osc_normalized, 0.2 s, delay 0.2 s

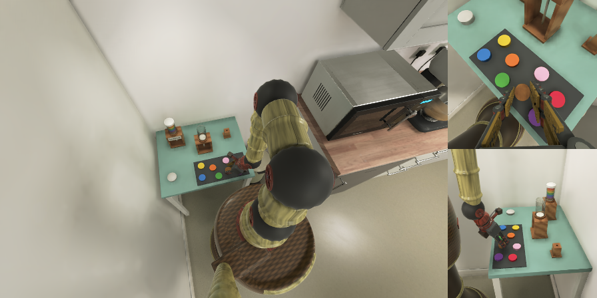R 382 -75 54, 36 23 -90, 52 -85 0, 37. Camera 33 157 1083, 41 -23 -88, -49 -87 0

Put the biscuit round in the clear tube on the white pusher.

[0.165, 0.039, 0.249, -0.005, -0.002, -0.004, 0.46]
